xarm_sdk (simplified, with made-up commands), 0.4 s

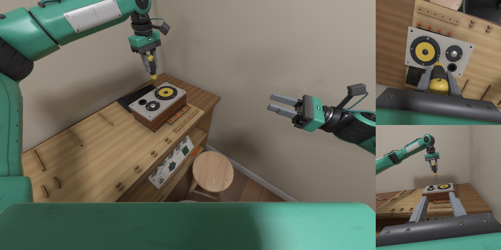R 448 -283 268, 50 87 0, 87 -50 0, 48. L 664 153 281, 0 0 -100, -84 55 0, 33. Base. Head 0 50. Camera 131 -2 538, 63 0 -77, 0 -100 0
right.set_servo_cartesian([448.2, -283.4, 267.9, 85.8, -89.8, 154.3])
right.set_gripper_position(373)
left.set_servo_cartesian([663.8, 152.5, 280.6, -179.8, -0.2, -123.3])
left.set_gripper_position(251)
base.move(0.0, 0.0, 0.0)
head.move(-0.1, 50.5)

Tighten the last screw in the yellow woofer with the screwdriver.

right.set_servo_cartesian([448.3, -283.4, 267.8, 82.4, -89.7, 157.7])
left.set_servo_cartesian([664.1, 152.0, 280.4, -180.3, 0.0, -71.8])
left.set_gripper_position(0)
